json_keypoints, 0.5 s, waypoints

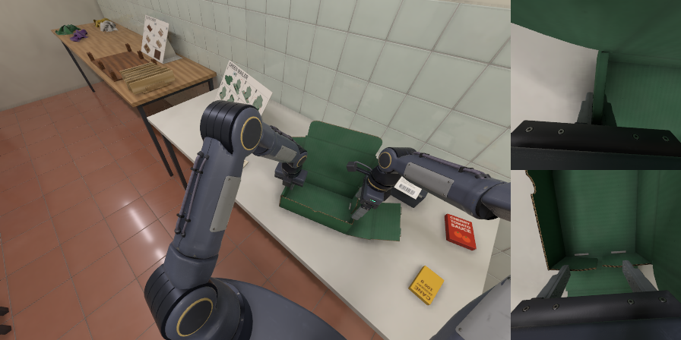R 534 -127 84, -2 9 -100, 100 -2 -3, 86. L 565 121 22, 21 0 -98, -3 -100 0, 9. Base. Camera 43 34 684, 61 28 -74, 42 -91 0
{"right": {"points": [536.6, -137.3, 203.7, 481.0, -125.7, 85.6, 586.5, -127.9, 82.9]}, "left": {"points": [539.8, 121.7, 139.0, 564.3, 106.9, 21.5, 565.0, 135.9, 21.6]}, "base": [0.0, 0.0, 0.000]}

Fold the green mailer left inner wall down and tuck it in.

{"right": {"points": [537.4, -137.7, 203.6, 481.3, -126.1, 85.5, 587.5, -128.2, 82.7]}, "left": {"points": [540.1, 121.5, 138.0, 564.4, 108.9, 20.6, 565.0, 133.2, 20.6]}, "base": [-0.1, 0.0, 0.000]}
